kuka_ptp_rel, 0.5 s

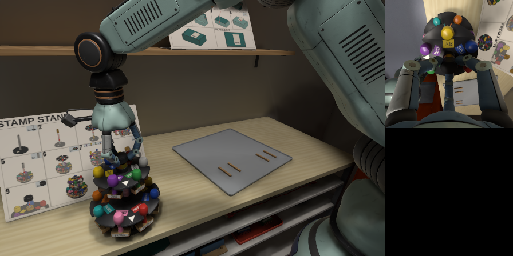R joints -35 31 83 -4 62 84, 457 315 217, 0 -2 -100, 69 -73 1, 29, tips 0 -22 146, 19 11 146, -19 12 146. Torso joints 308. Base. Camera 21 451 493, 69 -60 -41, -65 -76 3

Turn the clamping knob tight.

PTP_REL {A1 -0.08, A2 -0.41, A3 0.59, A4 -0.11, A5 -0.50, A6 48.97}
GRIP(13.9)
SET_middle({middle_x -0.3, middle_y -1.5, middle_z 0.0})
